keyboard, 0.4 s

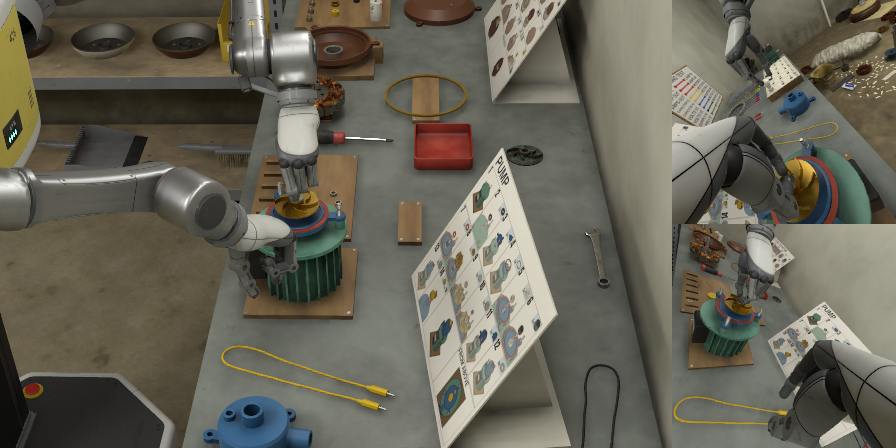R -146 1020 1253, 0 100 0, 76 0 65, 13, tips 15 30 134, 16 71 135, 7 47 81, -11 43 72. L -113 1057 1531, 1 100 1, -6 0 100, 0, tips 18 -39 122, 19 -62 123, 7 -48 71, -11 -46 63. Base. Camera 1246, -2 59 81, 100 4 0

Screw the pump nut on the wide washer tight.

R> d1 x1 L> d1 e23 thumb 0 6 2 index -1 -6 3 middle 0 0 1 ring 0 0 1 B 0 0 0.1
